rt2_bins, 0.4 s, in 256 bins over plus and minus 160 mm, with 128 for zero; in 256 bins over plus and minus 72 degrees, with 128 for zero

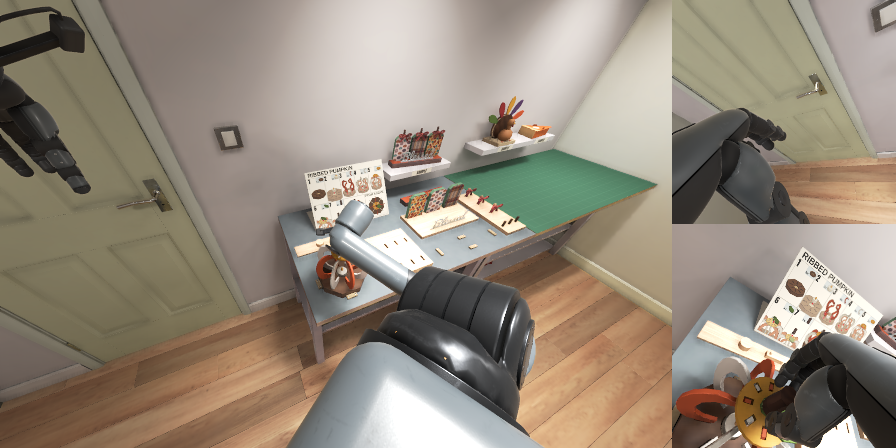R 390 -508 189, -1 -1 -100, 67 -75 0, 28, tips 17 25 123, 26 70 125, 6 69 124, -13 40 66. L 588 -79 571, 0 0 -100, -100 0 0, 96, tips 17 13 122, 29 -106 123, 6 -107 125, -18 -107 121. Camera 100 -68 725, 44 -62 -65, -81 -59 0

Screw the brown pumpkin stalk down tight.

0 126 127 129 129 128 207 179 128 128 128 128 128 128 128 128 128 128 128 128 128 128 128 128 128 128 0 128 128 128 128 128 128 128 128 128 128 128 128
